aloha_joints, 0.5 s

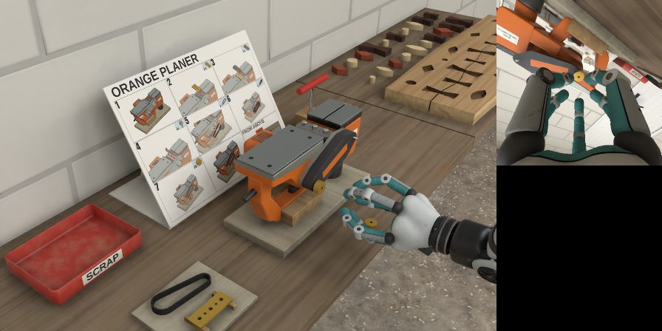R joints 51 27 122 123 68 137, 583 -343 111, 100 -1 -7, 3 93 37, 38, tips 0 -27 147, 26 -8 146, 16 22 146, -16 22 147, -26 -8 146. Torso joints 494. Base. Camera 238 385 698, 53 -65 -54, -78 -63 0
[0.898, 0.476, 2.129, 2.146, 1.182, 2.391, 0.24, 0.000, -0.027, 0.147, 0.026, -0.008, 0.146, 0.016, 0.022, 0.146, -0.016, 0.022, 0.147, -0.026, -0.008, 0.146, 0.494, 0.000, 0.000, 0.000]

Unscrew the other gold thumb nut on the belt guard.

[0.847, 0.542, 2.077, 2.235, 1.236, 2.550, 0.24, 0.000, -0.027, 0.147, 0.026, -0.009, 0.146, 0.016, 0.022, 0.146, -0.017, 0.023, 0.147, -0.026, -0.008, 0.146, 0.494, 0.000, 0.000, 0.000]
